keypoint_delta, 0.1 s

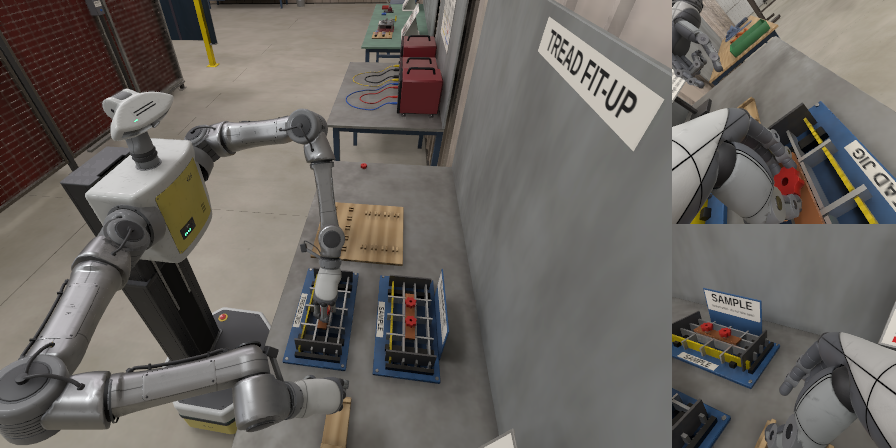R -42 807 365, 3 87 50, 100 0 -6, 21, tips 14 25 134, 17 77 136, 7 47 80, -11 43 71. L -63 899 629, 1 100 0, 14 0 99, 24, tips 15 -30 134, 26 -69 135, 7 -70 135, -11 -45 61. Base. Camera 959, -2 66 75, 100 3 0

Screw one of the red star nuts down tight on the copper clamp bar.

R500500500495500500504500499t500500500i501500500m500500500r500500499 L500499499509500480487500520t502478493i498510497m500510497r500498500 B500500500
